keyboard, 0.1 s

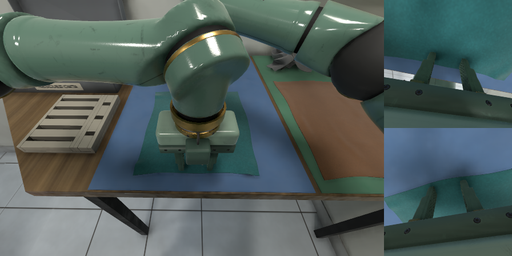R 16 280 392, 0 100 5, 100 0 -1, 44. L 7 280 154, 0 100 0, 100 0 1, 44. Base. Head 0 49. Camera 296, 0 75 66, 100 0 0

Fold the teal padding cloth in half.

-
